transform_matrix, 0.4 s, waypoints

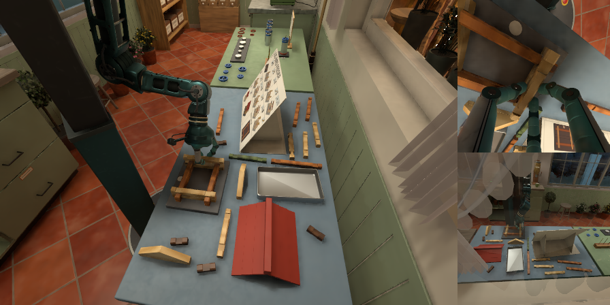R 157 -151 73, 8 8 -99, 71 69 11, 21, tips 0 -22 153, 14 8 152, -16 9 152. Base. Camera -83 -674 666, 39 58 -71, 82 -58 -3
matrix: -0.697 0.713 0.075 0.157 0.717 0.693 0.079 -0.151 0.004 0.109 -0.994 0.073; gripper: 0.021; thumb: 0.000 -0.022 0.153; index: 0.014 0.008 0.152; middle: -0.016 0.009 0.152
base: 0.000 0.000 0.000

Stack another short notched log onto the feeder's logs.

matrix: -0.698 0.712 0.081 0.159 0.717 0.693 0.083 -0.149 0.004 0.116 -0.993 0.072; gripper: 0.006; thumb: 0.000 -0.015 0.150; index: 0.013 0.004 0.151; middle: -0.015 0.005 0.151
base: 0.000 0.000 0.001
